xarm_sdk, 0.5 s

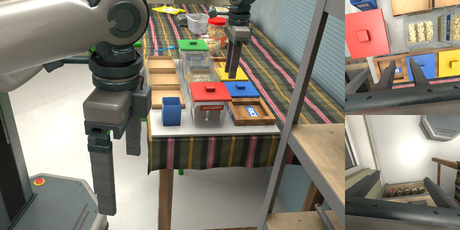R 547 -442 245, 0 0 -100, 0 100 0, 128. L 719 230 151, -1 0 -100, -27 96 0, 40. Base. Camera 682 -825 607, -12 84 -52, 98 17 4
right.set_servo_cartesian([547.4, -442.2, 245.0, 179.9, -0.1, -180.0])
right.set_gripper_position(850)
left.set_servo_cartesian([719.1, 230.2, 151.3, -179.9, -0.6, -164.3])
left.set_gripper_position(266)
base.move(0.0, 0.0, 0.0)

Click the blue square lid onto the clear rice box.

right.set_servo_cartesian([547.2, -442.1, 244.9, 179.9, -0.1, -180.0])
left.set_servo_cartesian([764.5, 316.0, 95.7, -180.2, 0.0, -164.4])
